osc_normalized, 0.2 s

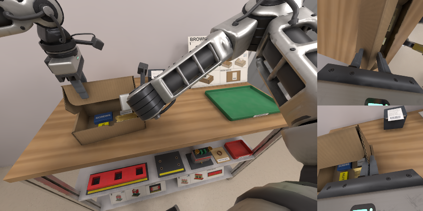R 472 -89 974, 83 -6 -55, -7 -100 -1, 2. L 508 73 1030, 13 0 -99, -99 5 -13, 39. Base. Head -22 40. Camera 118 -32 1233, 71 -29 -64, -38 -93 0

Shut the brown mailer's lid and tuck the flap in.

[0.000, 0.000, 0.000, 0.000, 0.000, 0.000, 1.00, -0.001, 0.003, 0.000, -0.004, -0.012, 0.002, 0.34, 0.000, 0.000, 0.000, 0.000, 0.000]
